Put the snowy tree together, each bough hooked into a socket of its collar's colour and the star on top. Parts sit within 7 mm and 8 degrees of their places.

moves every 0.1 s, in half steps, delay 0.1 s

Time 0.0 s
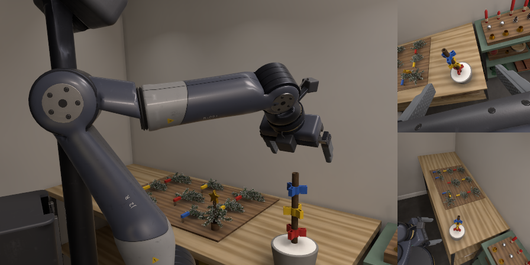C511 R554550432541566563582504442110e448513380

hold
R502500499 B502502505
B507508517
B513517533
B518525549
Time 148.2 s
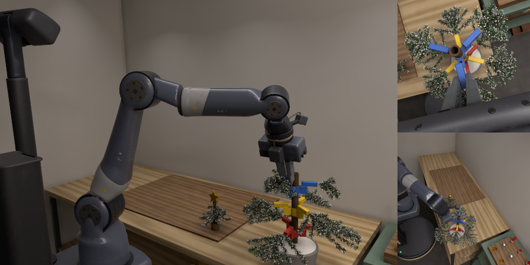C511 R556578468523594527576500435011e461514471

hold
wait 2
R497500503
hold
R499498503
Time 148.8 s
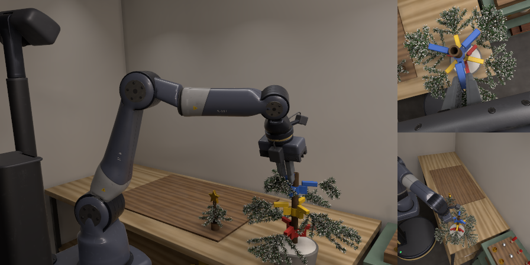C511 R556578468523594527576500435011e461514471

hold
hold
R501500502
R501500504
R501502504
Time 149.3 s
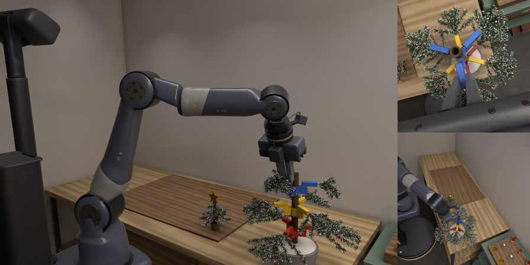C511 R557578469523594527576500435011e461514471

R501506502
R500512500
R500516500
R498520501
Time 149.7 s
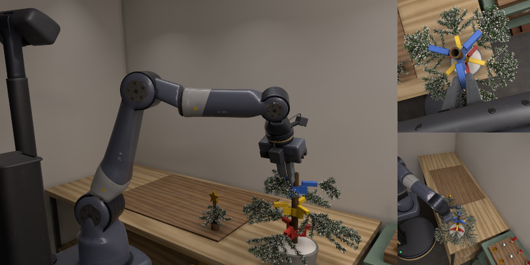C511 R557580469523594527576500435011e462514471

R498524501
R498522501
R500516500
hold
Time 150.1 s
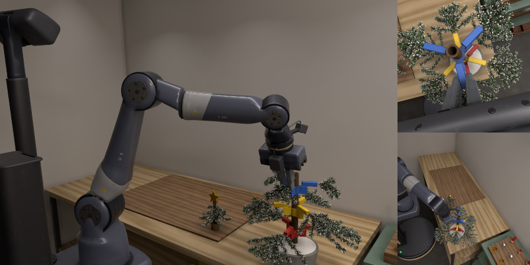C511 R557585469523594527576500435011e463515471

hold
hold
R498498501500500500519
hold
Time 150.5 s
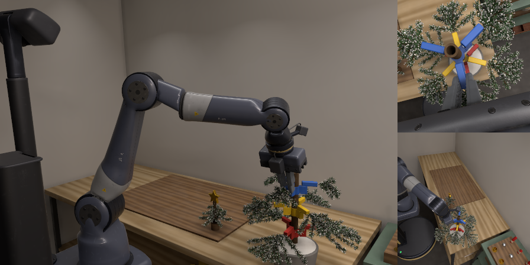C511 R557585469523594527576500435011e463515471

hold
R498496501
R497482497
R491464499
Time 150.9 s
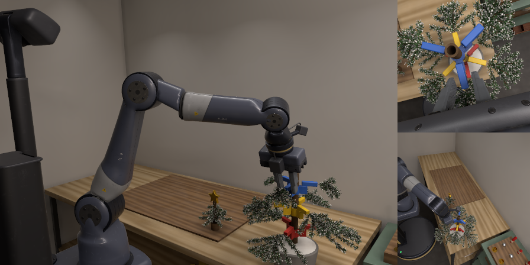C511 R557585469523594527576500435030e463515471

R479452512495492498500
R466448531490484495508
R456452550481472490500
R447460561474462486500
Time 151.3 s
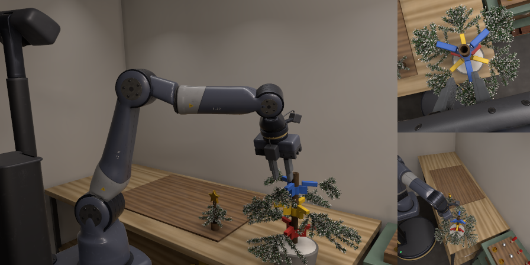C511 R553576472523594525580496440030e457512473

R444472569471458485500
R442484571470456487500
R447504572473456488500
R448520574475454490500
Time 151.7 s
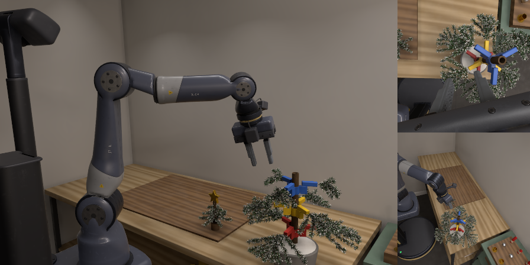C511 R541570486528595512592477469038e441508480

R449536573480452492500
R454550574482450496500
R456560573482452498500
R458564572481456500500
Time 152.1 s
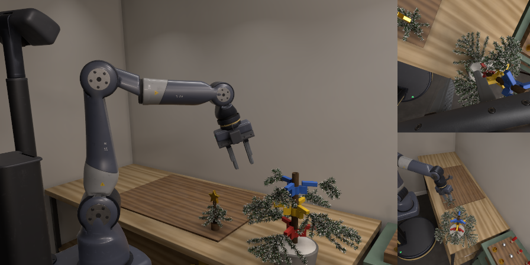C511 R531577503531595506595469508038e432506481

R458564572479458501500
R460562572478460504500
R458560572476460504500
R458554572472460506500
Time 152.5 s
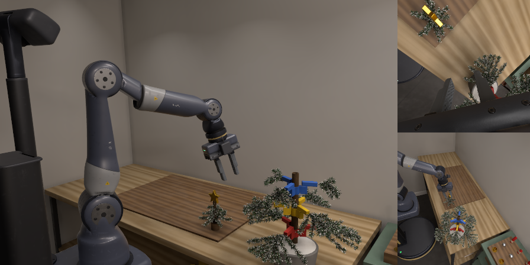C511 R521591519529596500587474543038e433507484

R456548575470460504500
R458540574470462504500
R462532566474468505500
R468522554480474505500
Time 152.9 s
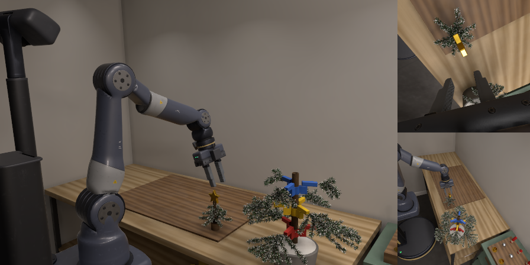C511 R511603537528595485568492573038e441509496

R477516538489482504500
R484510527492488503500
R492504513
hold
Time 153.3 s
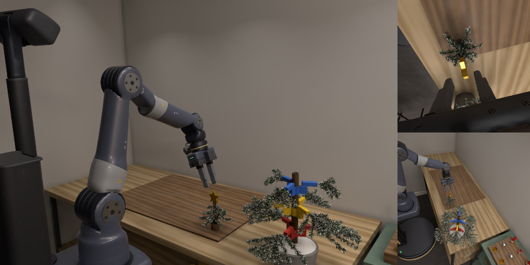C511 R507606545528594480559500581038e442510500

hold
R501500497
hold
R501500497
